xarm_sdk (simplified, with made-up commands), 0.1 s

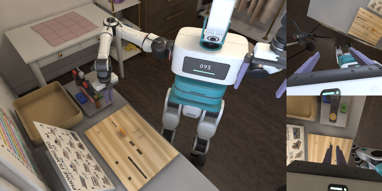R 276 -465 182, 0 0 -100, -85 52 0, 16. L 325 183 536, 0 0 -100, 0 -100 0, 128. Base. Camera 915 -40 1052, -63 -22 -75, -32 95 -1
right.set_servo_cartesian([276.2, -465.0, 182.3, 179.9, -0.3, -121.4])
right.set_gripper_position(104)
left.set_servo_cartesian([324.7, 182.8, 536.0, 179.9, -0.1, 0.1])
left.set_gripper_position(850)
base.move(0.0, 0.0, 0.0)

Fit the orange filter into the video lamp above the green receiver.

right.set_servo_cartesian([310.8, -425.3, 170.3, 180.1, 0.0, -121.4])
left.set_servo_cartesian([324.8, 182.9, 536.0, 179.9, 0.0, 0.1])
